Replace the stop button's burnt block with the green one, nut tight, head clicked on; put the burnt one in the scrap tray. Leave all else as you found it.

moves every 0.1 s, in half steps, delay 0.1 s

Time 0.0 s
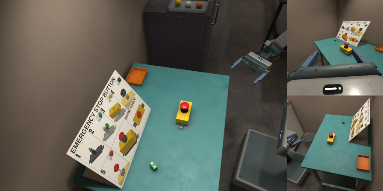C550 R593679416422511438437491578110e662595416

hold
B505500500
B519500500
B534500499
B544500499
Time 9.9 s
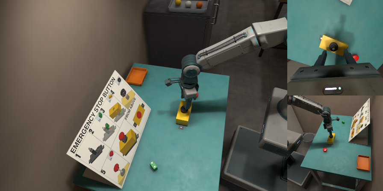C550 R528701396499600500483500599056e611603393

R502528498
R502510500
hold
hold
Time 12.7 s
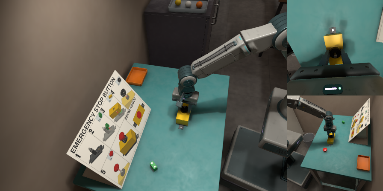C550 R527711395501600500403501524037e604608397

R496498504502388500500e500502534
R494498504502388500500
R494498504502390500500
R494500504502390500500
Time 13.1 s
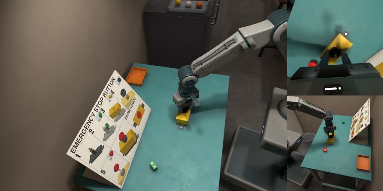C550 R528711395500600499415500447037e604608404

R492500504502390500500
R492500502504388502500
R492500502504388502500
R492500502504388502500e496512534
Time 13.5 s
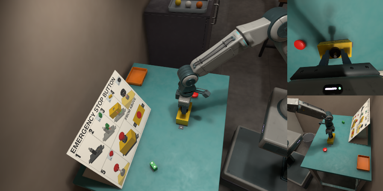C550 R528711395501600499469499405037e604609410

R492500502504390502500
R492500502502390502500
R492500500502390502500
R492500500502388502500
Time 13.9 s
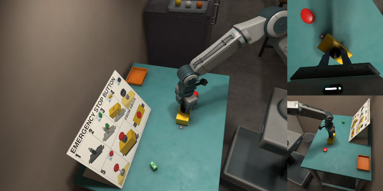C550 R528711396501600499555499416037e604611417

R492500500502388502500
R492500500502390502500e494518536
R494500500502390502500e494520538
R494500498502388502500
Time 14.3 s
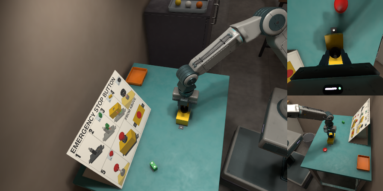C550 R528711396501600500598499481037e603615424

R494500498502388502500
R496500498502390500500
R496500500500390500500
R498500500502390500500e492530537
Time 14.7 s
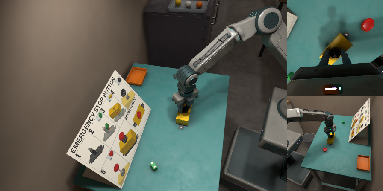C550 R527711396500600500582500557037e602619431

R498500500502388500500
R498502500502388498500
R498502502502392498500
R498502502504412498500
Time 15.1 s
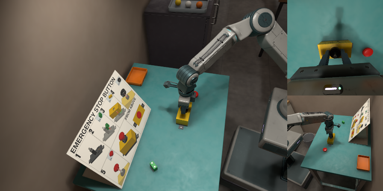C550 R527710395500600499516501599037e600625438

R498502502504436500500
R498502504502464500500
hold
R498502504
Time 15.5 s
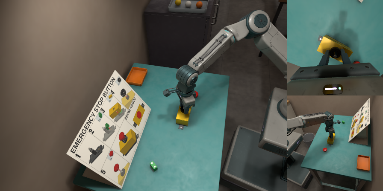C550 R527710395500600499468501595037e599629442

hold
R498502504502502500515
R498502504502502500511
hold
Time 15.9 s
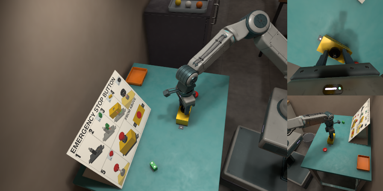C550 R527710396500600499467501595052e599629442

hold
R502500500502506502500
R500500500500530502500
R500498498500560500500e503488488
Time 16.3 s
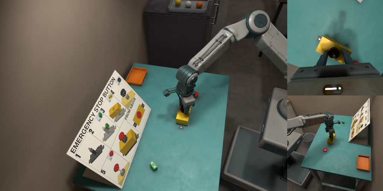C550 R527711396500600500471500596048e599628442

R500498498498588500500
R500500500498604500500
R502500500498610502500
R500500500498610502500
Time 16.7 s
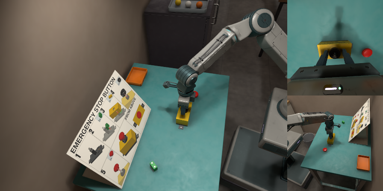C550 R527711396500600500535500594048e600625438

R500500500500610502500
R500498500498610500500
R500498500498610500500
R500498500498610502500e504480470
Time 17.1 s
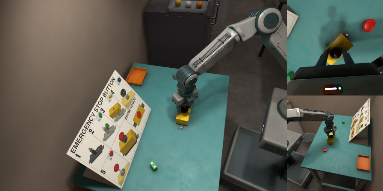C550 R527711396500600499591500541048e602618430

R500500498500610502500
R502500500498612500500
R502500500498612500500
R500498500498610502500
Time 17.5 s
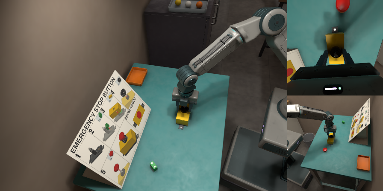C550 R527711396500600500593500463048e603614423

R500498498498610502500
R500498500498610500500
R500500500498610500500
R500500500498610500500
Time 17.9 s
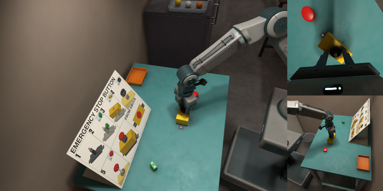C550 R527710396500600500539500408048e604611416

R502500500498610500500
R500500500498610500500e502494474
R500500500500610500500
R500500500500612500500
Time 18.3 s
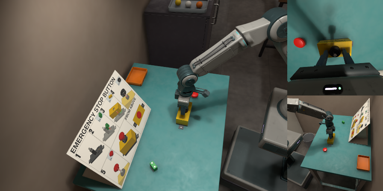C550 R527711396500600500461500408048e604609409

R500498500498612502500
R500498500498610502500
R502500500498610502500
R500500498498610500500
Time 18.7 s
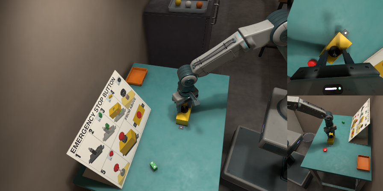C550 R527710396500600500407500463048e604608403

R500500500498610500500
R500500500498610500500
R502500500500612500500
R502500500500612500500e501500476
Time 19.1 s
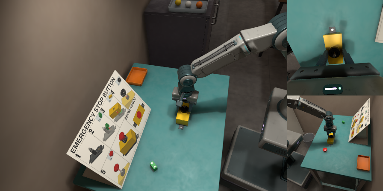C550 R527711396500600500409500541048e604608397

R500500500498610502500
R500500500498606502500
R500500498500588500500
R500502498500564500500
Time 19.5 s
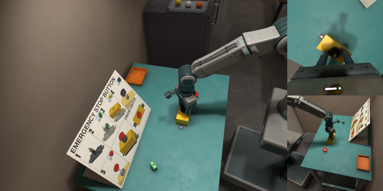C550 R527710396500600500463500593048e604608391

R500500502500536500500
hold
hold
hold
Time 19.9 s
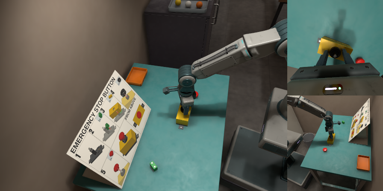C550 R527711396500600500485500599048e604608389

R500500500500500500460
R500500500500500500460
R500500500500500500460
R500500500500500500490
R500500500500482500490
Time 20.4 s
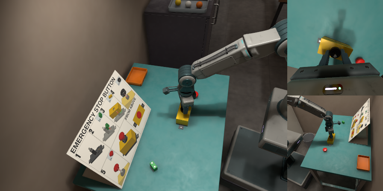C550 R527711396500600500485500599036e604608389

R500500500500452500490
R500500500500424500500
R500500500502404500500
R500500500502394500500
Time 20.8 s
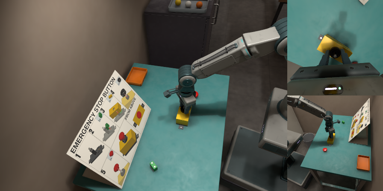C550 R527711396500600500456500590036e604608391

R498500502502390500500
R498500502502388500500
R498500502502388500500e500500534
R498500502502390500500
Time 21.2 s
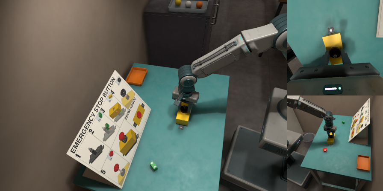C550 R527710395500600500406500533036e604608396

R496500502502390500500
R496500502502390500500
R496500502502388500500
R494500502502388500500
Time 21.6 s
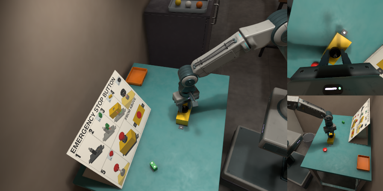C550 R528710395500600500410500456036e604608403

R494500502504388500500
R494500502504390500500
R494498500502390500500e496508534
R494498500502390502500
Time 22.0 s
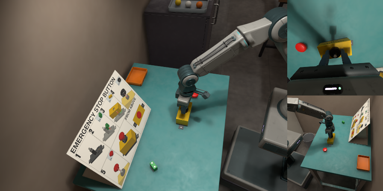C550 R528710395501600499469500405036e604609409

R492498500502388502500
R492498500502388502500
R494498498502388502500
R494498498502390502500e496514534
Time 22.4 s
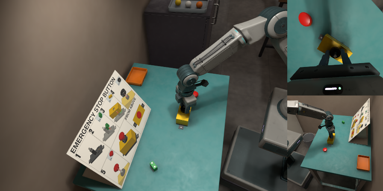C550 R528710396501600499546499411036e604611416

R494498498502390502500
R494498498502388502500
R494498498502388502500
R494500496500390502500
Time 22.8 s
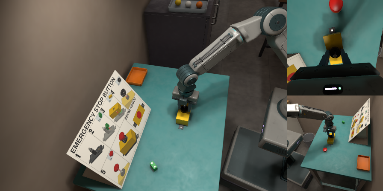C550 R528710396501600500596499471036e603614423

R496500496500390500500e494524538
R496500496500388500500
R496500496500388500500
R498500498502390500500
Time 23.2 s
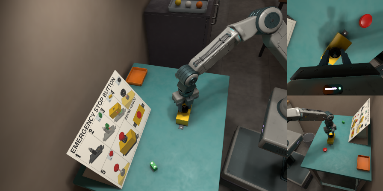C550 R528710396501600500588500548036e602618430

R498500498502390500500
R498500498502388498500e490532533
R498500498502388498500
R498500498502400500500
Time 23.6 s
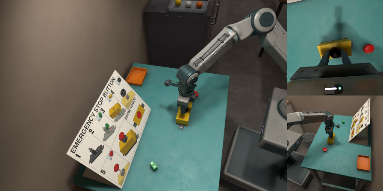C550 R527710395500600499527501596036e601624437

R498500498502422500500
R498500500502450500500
hold
R498500500502494502500
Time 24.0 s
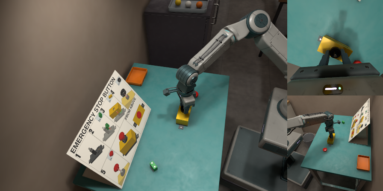C550 R527710395501600499470501595036e599628442

hold
hold
R498500500502502502514
R498500500502502502511e498504500
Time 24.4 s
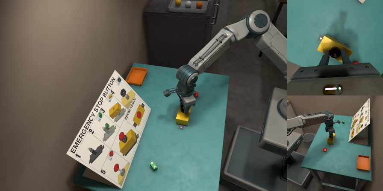C550 R527710395500600499467501594036e599629442

hold
hold
R502500500500516500500
R502500500500546500500
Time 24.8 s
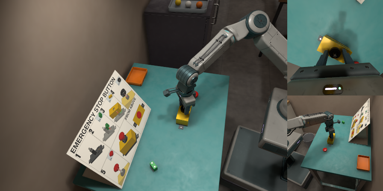C550 R527710395500600500468500595047e599629442

R500500500500576500500
R500500500498596500500
R500500500498608502500
R500498500498610502500
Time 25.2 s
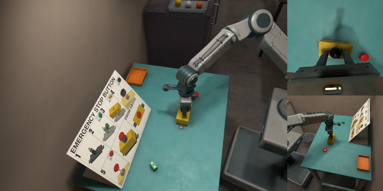C550 R527710395500600500515500599047e600625438

R500498498498610502500e506474470
R500500500498610500500
R502500502498612500500
R502498500500612500500
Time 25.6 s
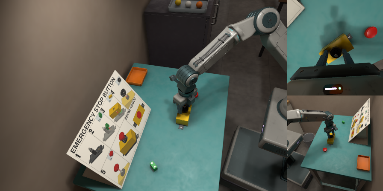C550 R527710395500600500581500559047e602619431

R500498500500610502500
R498500500498610502500
R500500500498610502500
R500500500498610500500
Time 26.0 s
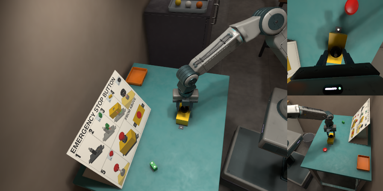C550 R527710395500600500598500482047e603614424

R502500500498610500500e502488472
R500498500498610500500
R500500500498612502500
R500500498498612502500
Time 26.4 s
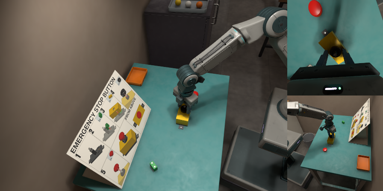C550 R527710395500600500556500417047e604611417

R502500500498610500500
R500498502498610500500
R500498500498610500500
R500500500498610500500
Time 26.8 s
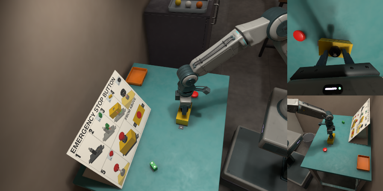C550 R527710395500600500480500402047e604609410

R500500500500610500500
R500500500500610502500
R500500500498610502500
R502500502498612502500
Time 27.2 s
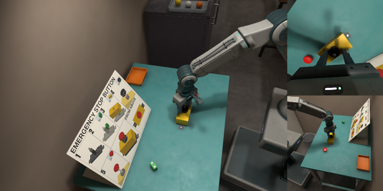C550 R527710395500600500416500446047e604608403

R500500502498612500500e499498478
R500500498498610500500
R500500500498610500500
R500500500500610500500
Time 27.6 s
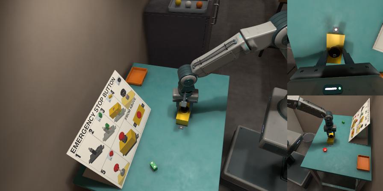C550 R527710396500600500403500522047e604607398

R500500500500610500500
R500502500498610500500
R500500500498600502500
R502500500500578502500
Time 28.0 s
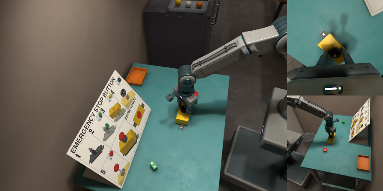C550 R527710396500600500448500585047e604608392

R502500500500550500500
R500500500
hold
R500500500500500500500
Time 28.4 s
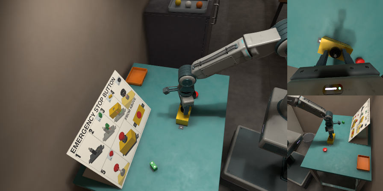C550 R527710396500600500485500599047e604608389

hold
hold
R500498500500500500460
R500498500500500500460
R500500500500500500461
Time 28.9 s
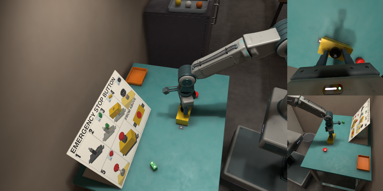C550 R527710396500600500485500599039e604608389

hold
hold
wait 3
R500500500500468500500
R500498500500436500500
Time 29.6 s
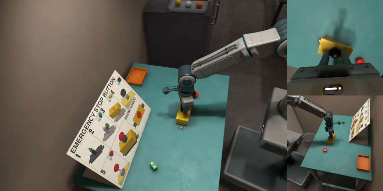C550 R527710396500600500484500599037e604608389

R500498500502410500500
R500498500502396500500e502498532
R500498502502390500500
R500498502502390500500
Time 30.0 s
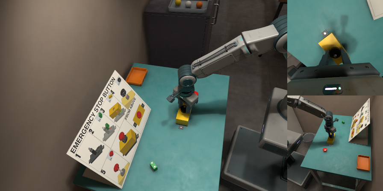C550 R527710395501600500426501567037e604608393

R498498502502390500500
R498498502502388502500
R498498502502388502500
R496498502502390502500
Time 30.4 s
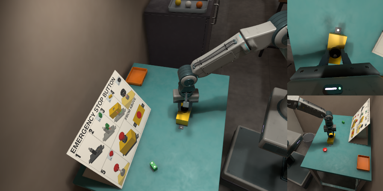C550 R528710395501600500400501494037e604608399

R496498502502390502500
R496498502502390502500
R494498502502390502500e500506534
R494498502502388500500
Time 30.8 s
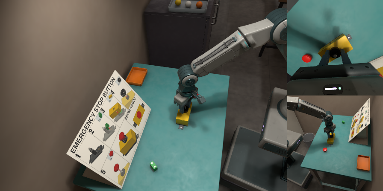C550 R528710395501600500427500432036e605608405

R494498502502388500500
R494498500502390502500
R492498500502390502500
R492498500502388502500
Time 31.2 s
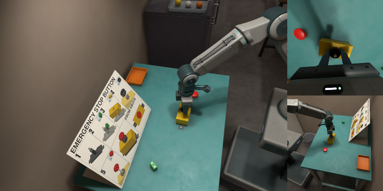C550 R528710395501600499508499400036e604610412

R494498500502388502500
R494498498502390502500e496512534
R494498498502390502500
R494498498502388502500
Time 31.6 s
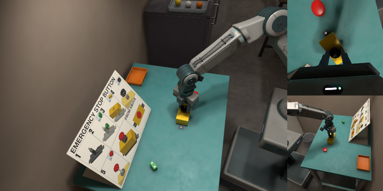C550 R528710396501600499577498436036e604612419

R494498498502388502500
R496498496502390502500
R496498496502390502500e496520536
R496498496500388502500
